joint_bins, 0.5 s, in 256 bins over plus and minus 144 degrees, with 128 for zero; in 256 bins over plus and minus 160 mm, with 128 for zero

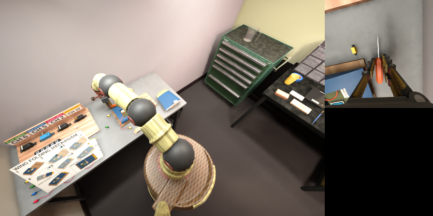R joints 8 66 19 49 1 45 108, 790 -99 29, 1 1 -100, 90 -43 1, 23. Torso joints 419. Base. Camera 25 135 1046, 31 -42 -85, -80 -59 1

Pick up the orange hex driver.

129 120 130 134 119 129 132 0 128 128 128 128
